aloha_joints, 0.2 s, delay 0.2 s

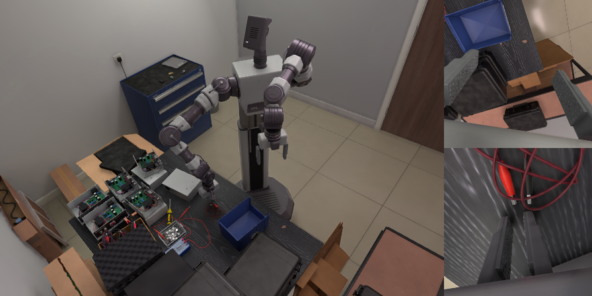R joints 63 60 -119 102 -40 -22 -82, 323 -371 750, 0 0 -100, 45 -89 0, 17. L joints 140 -15 -139 81 -29 55 -163, 508 -80 1206, 0 0 -100, 0 100 0, 104. Torso joints 821. Camera 1339 -362 2102, -73 7 -68, 18 98 -9
[2.442, -0.269, -2.420, 1.417, -0.501, 0.966, -2.845, 1.00, 1.107, 1.054, -2.082, 1.785, -0.691, -0.392, -1.425, 0.16, 0.821]

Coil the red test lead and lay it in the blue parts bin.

[2.439, -0.273, -2.422, 1.410, -0.501, 0.969, -2.846, 1.00, 1.093, 1.045, -2.082, 1.764, -0.676, -0.385, -1.434, 0.16, 0.821]
